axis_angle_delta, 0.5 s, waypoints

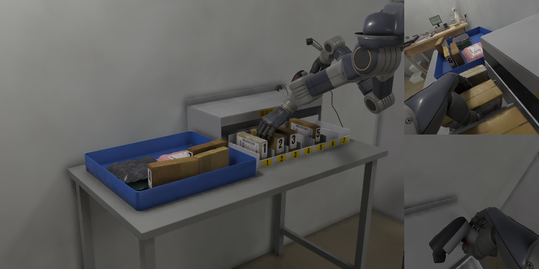R 423 -561 1062, 43 2 -90, 14 -99 4, 37, tips 15 17 124, 21 69 125, 4 70 125, -13 69 122, -28 67 109. L 507 -166 888, 29 -16 -94, -49 -87 -1, 44, tips 15 -14 124, 21 -74 125, 4 -73 125, -12 -73 121, -27 -72 109. Base. Camera -21 1556 1461, 41 -86 -30, -90 -43 -1

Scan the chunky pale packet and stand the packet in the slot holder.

right position: 0.0 0.1 0.1; gripper: 2.3; thumb: 0.1 3.0 -0.8; index: 0.0 -1.5 -0.5; middle: 0.0 -0.8 -0.3; ring: 0.0 -0.5 -0.1; little: 0.0 0.0 0.0
left position: -0.1 0.0 -0.1; gripper: 5.0; thumb: 0.0 0.4 0.0; index: 0.0 -0.3 0.0; middle: 0.0 -0.3 0.0; ring: 0.0 -0.4 0.0; little: 0.0 -0.4 0.0
base: 0.0 0.0 0.0
